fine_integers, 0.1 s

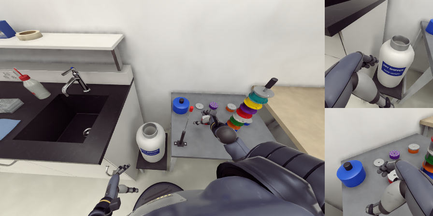R 402 -378 599, 64 30 -71, 43 -90 0, 80, tips 15 0 124, 24 94 125, 6 94 125, -10 40 66, -22 39 60. L 262 80 510, 11 -63 -77, -98 -18 0, 96, tips 15 12 123, 21 -106 124, 4 -106 125, -13 -107 122, -28 -104 102. Base. Head -21 49. Camera 123 -28 1135, 61 -24 -75, -36 -93 0
40235,-37777,59937,-26909,-6039,-11133,7966,1463,-41,12419,2387,9441,12515,598,9410,12497,-976,4030,6594,-2169,3871,5968,26169,8046,50964,19983,-16677,7236,9600,1505,1199,12309,2110,-10567,12423,400,-10621,12530,-1255,-10690,12154,-2815,-10438,10222,0,0,0,-3678,8533

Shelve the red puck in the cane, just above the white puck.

40215,-37785,59705,-26915,-6034,-11118,8006,1459,-42,12416,2391,9514,12517,551,9431,12467,-980,4039,6553,-2151,3864,5963,26168,8048,50702,19982,-16675,7236,9600,1503,1198,12309,2112,-10566,12424,400,-10619,12530,-1257,-10691,12154,-2817,-10436,10223,-25,0,1,-3675,8534
